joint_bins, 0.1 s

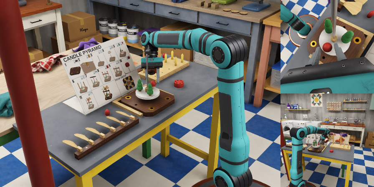R joints 13 5 101 19 106 32, 588 -50 105, -43 43 -80, 71 71 0, 44. Base. Camera -463 1129 904, 61 -63 -48, -73 -68 -3

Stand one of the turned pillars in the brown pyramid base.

128 128 123 127 130 129 103 128 128 128
